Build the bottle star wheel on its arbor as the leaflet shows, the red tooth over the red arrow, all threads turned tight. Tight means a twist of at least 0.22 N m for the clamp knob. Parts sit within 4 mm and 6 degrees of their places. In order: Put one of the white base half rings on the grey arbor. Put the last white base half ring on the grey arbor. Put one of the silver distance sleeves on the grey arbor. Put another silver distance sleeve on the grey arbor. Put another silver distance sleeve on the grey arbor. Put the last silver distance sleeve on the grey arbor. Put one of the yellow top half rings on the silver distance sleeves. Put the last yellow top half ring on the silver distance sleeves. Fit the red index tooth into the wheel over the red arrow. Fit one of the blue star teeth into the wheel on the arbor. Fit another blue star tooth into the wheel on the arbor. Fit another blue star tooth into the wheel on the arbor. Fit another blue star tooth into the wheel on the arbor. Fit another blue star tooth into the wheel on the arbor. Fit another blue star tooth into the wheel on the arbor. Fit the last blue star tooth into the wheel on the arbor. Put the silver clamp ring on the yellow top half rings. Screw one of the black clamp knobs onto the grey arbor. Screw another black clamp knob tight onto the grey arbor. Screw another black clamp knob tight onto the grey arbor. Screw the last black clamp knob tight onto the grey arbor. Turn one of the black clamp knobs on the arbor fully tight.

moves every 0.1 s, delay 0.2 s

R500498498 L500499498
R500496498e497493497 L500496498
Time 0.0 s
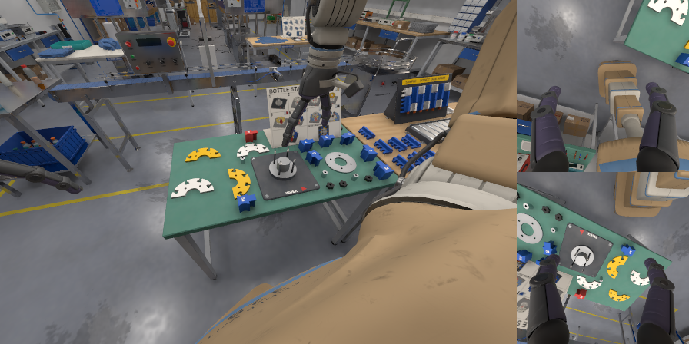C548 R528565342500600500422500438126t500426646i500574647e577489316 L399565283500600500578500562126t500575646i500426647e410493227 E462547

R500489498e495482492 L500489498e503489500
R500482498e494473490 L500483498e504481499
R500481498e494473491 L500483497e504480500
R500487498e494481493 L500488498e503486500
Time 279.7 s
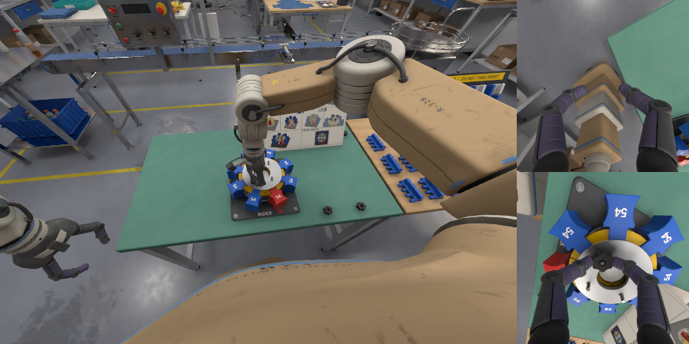C556 R494630330500600500449500586024t500479645i500520645e543538321 L396620267500600500528500596047t500532646i500468646e364530231 E483554

Rt500517493i500475489
Rt500501500i500499500
Rt500498500i500502500
Rt500496500i500504500
R501499499
hold
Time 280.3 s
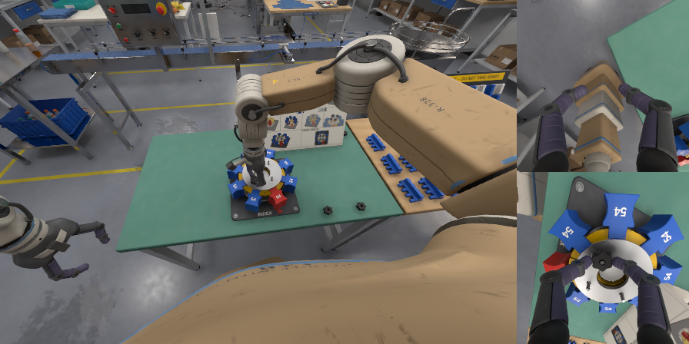C556 R495630330500600500449500586029t500476645i500522646e543538321 L396620267500600500528500596047t500532646i500468646e364530231 E483554

Ri500502500
Ri500503501
R501494499t500499501i500503501
R501486499t500498501i500503501
R504480498500498500500e502483500
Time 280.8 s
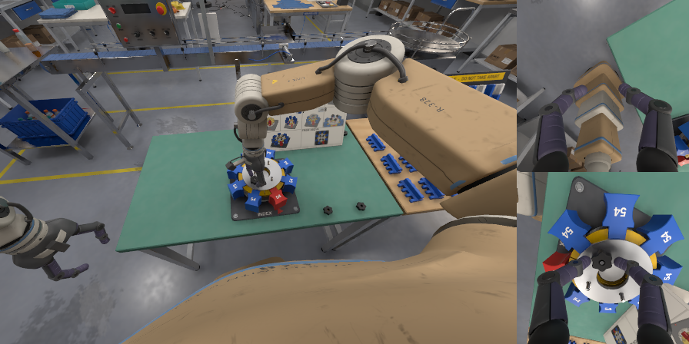C556 R494630330501600500449500586035t500474645i500525646e542538321 L396620267500600500528500596047t500532646i500468646e364530230 E483554

R509480497500495500500e506477500
R520485496500488500500t500498500i500502500e517482503
R535493495500477500500e531489506
R547499493500468500500t500499500e541490506
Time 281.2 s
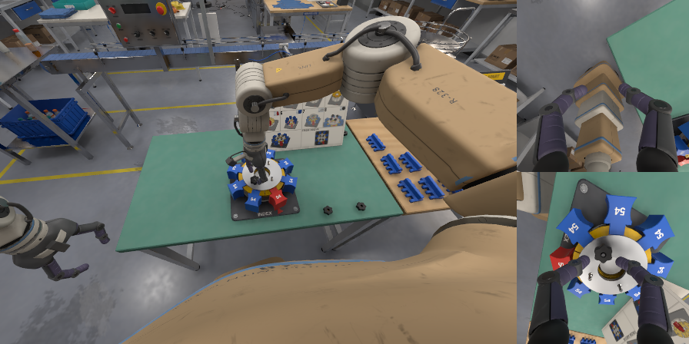C556 R496623330500600500446500584039t500472646i500527647e544531321 L396620266500600500528500596047t500532646i500468646e364530230 E483554

R556503491499462500500e548492504
R557505491499460500500e549496501
R557507491499460499500e548498498
R557510491500460499500e547500494
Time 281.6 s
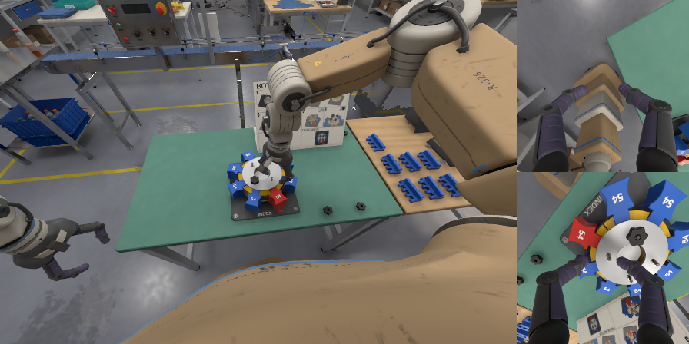C556 R514622328500600501415499553042t500470646i500529647e562527324 L396620267500600500528500596047t500532646i500468646e364530230 E483554

R557513491500459500500
R556515491500460499500e551515488
R557516491500460499500e552521483
R556516491500461499500e553522477
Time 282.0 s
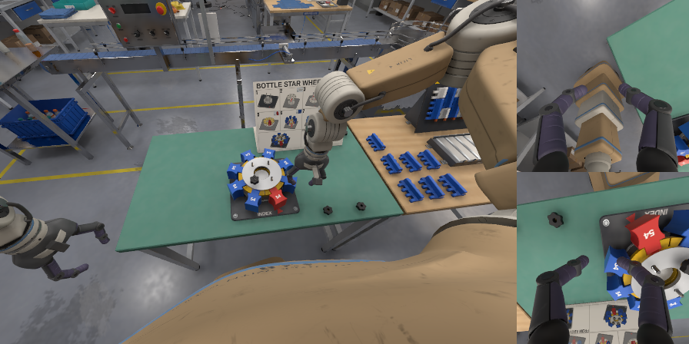C556 R538626325499600501400499496042t500470646i500529647e584527322 L396620266500600500528500596047t500532646i500468646e363530230 E483554

R556516491500460499500e551521471 Le501499502
R556515491500460499500e547517467
R555515491500460500500e542514463 Le501501502
R553515491500461500500e536512461
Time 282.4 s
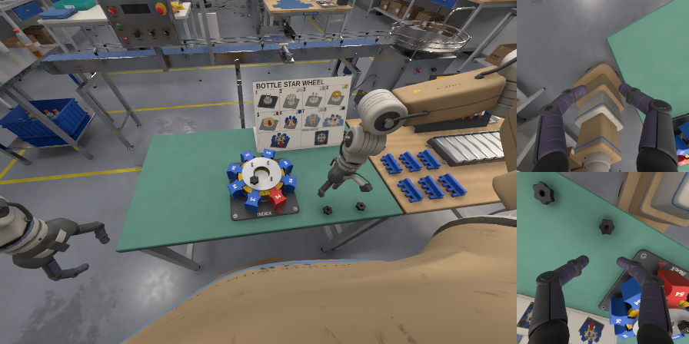C556 R562634321499600500420500440042t500470646i500529647e607536312 L396620267500600500528500596047t500532646i500468646e363529230 E483554

R553515492501462499500
R546512493501467499500
R532508494500475500500
R519505496500484500500
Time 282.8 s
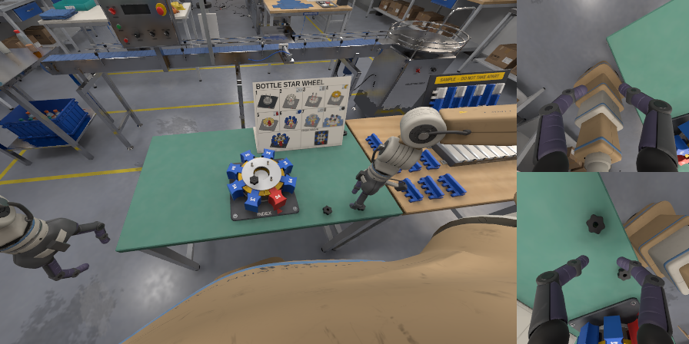C556 R586642319499600500465500406042t500470646i500529647e624542295 L396620267500600500528500596047t500532646i500468646e363530231 E483554

R509501498501493499500
hold
R499498499
hold
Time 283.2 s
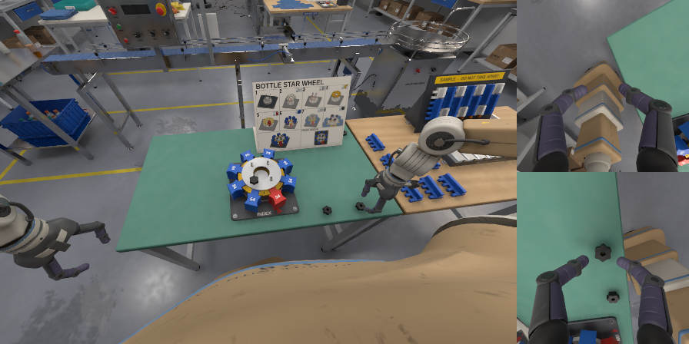C556 R595644317499600500490499401042t500470646i500529647e628542289 L395620267500600500528500596047t500532646i500468646e363530231 E483554

hold
hold
R498499498
hold
hold
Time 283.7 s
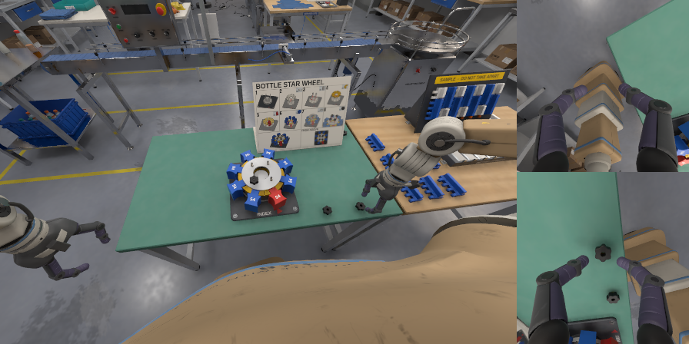C556 R595644317500600500490500401042t500470646i500529647e628542289 L396620267500600500528500596047t500532646i500468646e363530231 E483554

R499499499
hold
hold
R500506499
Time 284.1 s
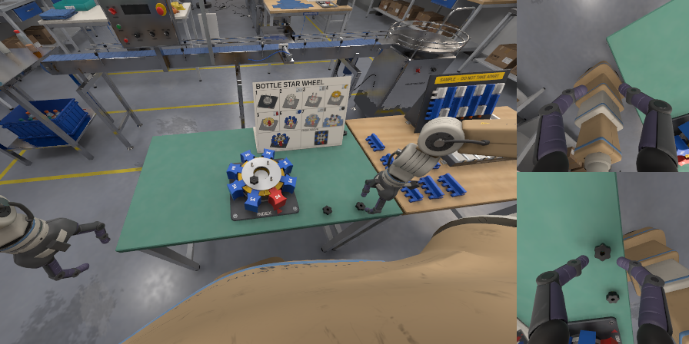C556 R595644317500600500490500401042t500470646i500529647e628543289 L396620267500600500528500596047t500532646i500468646e363530231 E483554

R500515499
R500518500
R500516499t500503500i500496500
R500510499t500512500i500488500e498507502
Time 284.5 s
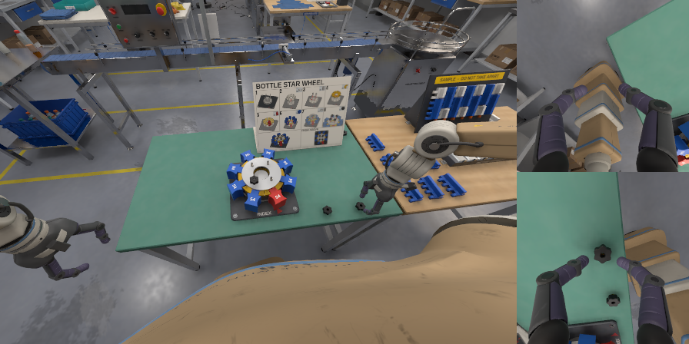C556 R595648317500600500490500401042t500470646i500529647e627543291 L396620267500600500528500596047t500532646i500468646e363530231 E483554

R500504499i500488500
Rt500504499i500493498
Rt500511496i500481493
Rt500520491i500470486
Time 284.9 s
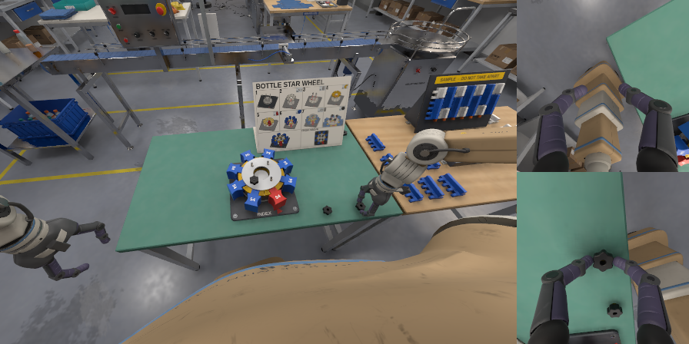C556 R595653317500600500490500401028t500478646i500523647e626546292 L396620267500600500528500596047t500532646i500468646e363530231 E483554

Rt500523489i500468484
Rt500524489i500467484
Rt500523490
hold
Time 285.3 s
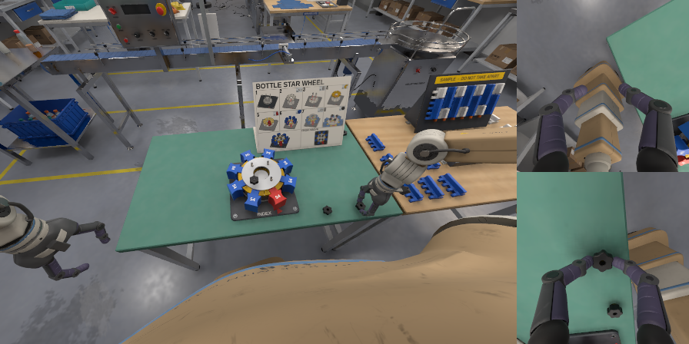C556 R595653317500600500490500401025t500479645i500521646e626546292 L396620267500600500528500596047t500532646i500468646e363530231 E483554

hold
R499490499500499500500
R496481500500497500500
R487479501500488500500
R476482503500477500500
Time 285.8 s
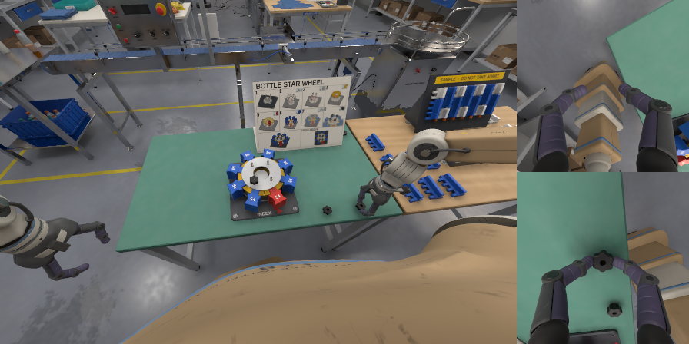C556 R595652317500600500490500400025t500479645i500521646e626545292 L396620267500600500528500596047t500532646i500468646e363530231 E483554

R465482506500466500500
R459483507500459500500
R456483508500456500500e472494534
R456483507500456499500e468491535
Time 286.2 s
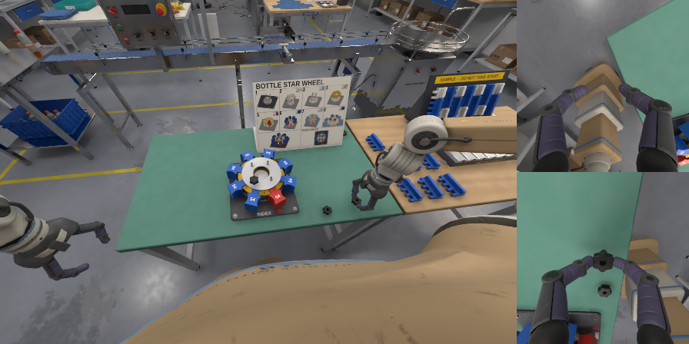C556 R585644319500600500522500402025t500479645i500521646e624544296 L395620267500600500528500596047t500532646i500468646e363530231 E483554

R456482507500456500500e466490532
R456483507499456500500
R456483507500456500500
R456483507500457500500
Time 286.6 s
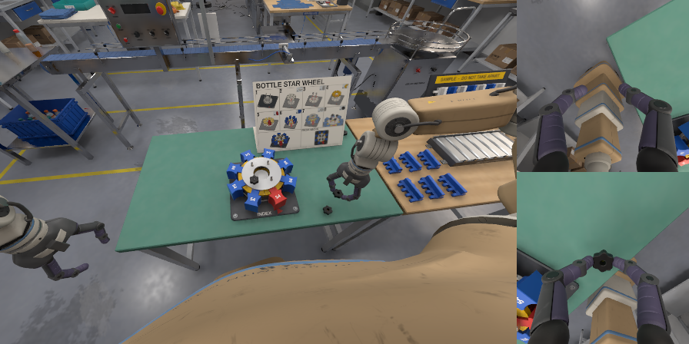C556 R566637322500600500577500437025t500479645i500521646e611540309 L396619267500600500528500596047t500532646i500468646e363529231 E483554

R457483507500457500500
R456483507500456501500
R456483507500456501500
R457484508500456501500e457484511
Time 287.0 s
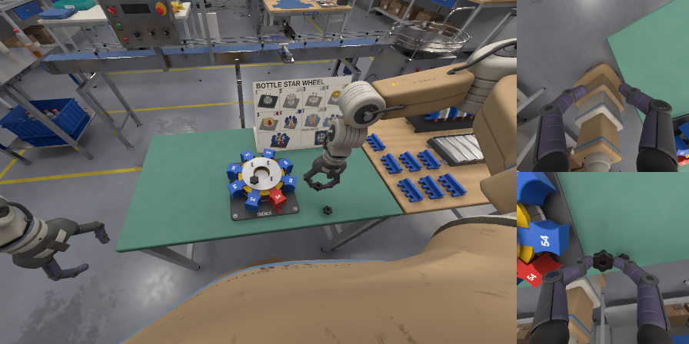C556 R547630325501600500600499498025t500479645i500521646e594536319 L396620267500600500528500596047t500532646i500468646e363529231 E483554

R456485508500456500500e454484508
R457486508500456500500
R458488506500457501500
R461491507500460501500
